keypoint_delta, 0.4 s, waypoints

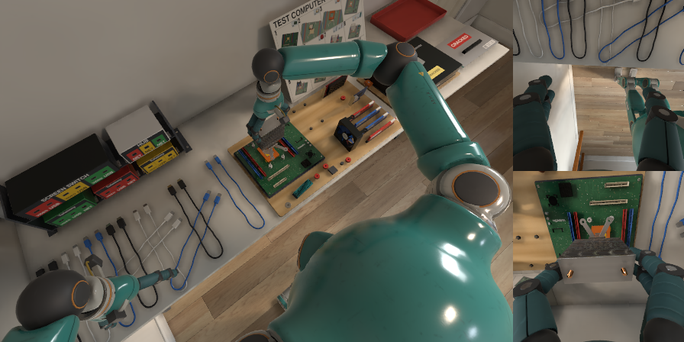R 6 630 445, 0 100 0, -81 1 -59, 84, tips 0 -53 145, 12 48 147, -12 48 147. L -275 578 -12, 0 100 0, 81 0 58, 126, tips 0 75 145, 12 -74 147, -12 -74 147. Base. Camera 795, -5 90 43, 100 5 0

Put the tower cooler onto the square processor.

R495509495488501490511500507t500531497i500476498m500474498 L500500500 B500500500
